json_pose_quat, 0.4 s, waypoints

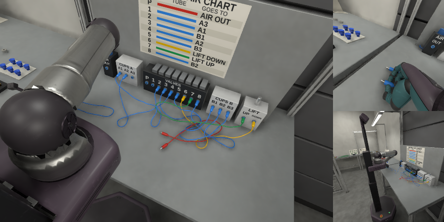R 302 443 876, -8 38 -92, 98 20 0, 0, tips 18 35 105, 19 56 107, 7 44 64, -10 41 57, -21 41 52. Base. Camera -39 -272 1584, 61 23 -76, 42 -90 7
{"arm": {"position": [0.302, 0.443, 0.876], "rotation": [0.153, -0.619, -0.760, -0.124], "gripper": 0.000, "thumb": [0.018, 0.035, 0.105], "index": [0.019, 0.056, 0.107], "middle": [0.007, 0.044, 0.064], "ring": [-0.010, 0.041, 0.057], "little": [-0.021, 0.041, 0.052]}, "base": [0.000, 0.000, 0.000]}

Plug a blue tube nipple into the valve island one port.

{"arm": {"position": [0.324, 0.407, 0.943], "rotation": [0.127, -0.681, -0.705, -0.150], "thumb": [0.019, 0.041, 0.102], "index": [0.020, 0.050, 0.104], "middle": [0.007, 0.045, 0.062], "little": [-0.021, 0.042, 0.051]}, "base": [0.000, 0.000, 0.001]}
